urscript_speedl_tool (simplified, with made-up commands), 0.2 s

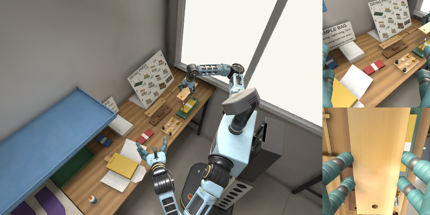R 173 1058 993, -9 99 10, 82 13 -57, 54, tips 19 -34 131, 19 36 131, -19 35 131, -19 -36 131. L -54 828 432, -22 32 92, 97 1 23, 112, tips 19 66 131, 19 -66 131, -19 -66 131, -19 66 131. Base. Camera 1231, -1 78 62, 100 1 0

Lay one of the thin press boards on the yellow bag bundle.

right: speedl(in_tool([-0.060, 0.104, 0.018, -0.29, -0.04, 0.12]), a=5)
right: rq_move(165)
right: set_thumb([0.000, 0.000, 0.000])
right: set_index([0.000, 0.000, 0.000])
right: set_middle([0.000, 0.000, 0.000])
right: set_ring([0.000, 0.000, 0.000])
left: speedl(in_tool([-0.001, -0.002, 0.000, 0.00, 0.00, 0.00]), a=5)
left: rq_move(0)
left: set_thumb([0.000, 0.000, 0.000])
left: set_index([0.000, 0.000, 0.000])
left: set_middle([0.000, 0.000, 0.000])
left: set_ring([0.000, 0.000, 0.000])
set_base([0.000, 0.000, 0.00])
